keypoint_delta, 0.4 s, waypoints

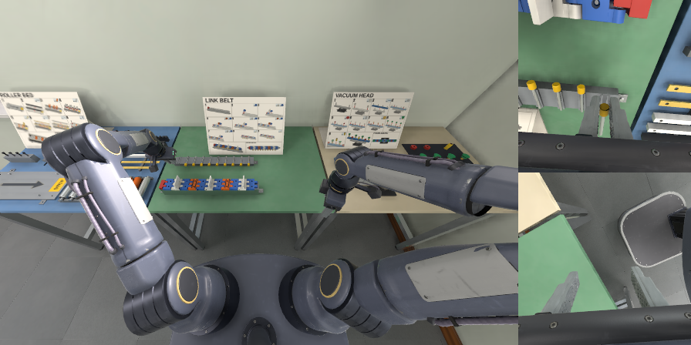R 233 549 274, 0 100 -1, -37 0 -93, 67. L -430 655 559, -1 94 34, -100 0 -1, 12. Base. Head 0 53. Camera 740, 0 80 60, 100 0 0

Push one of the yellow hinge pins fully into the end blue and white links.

R500500500 L522475353513500499490500499 B500500500 E501499
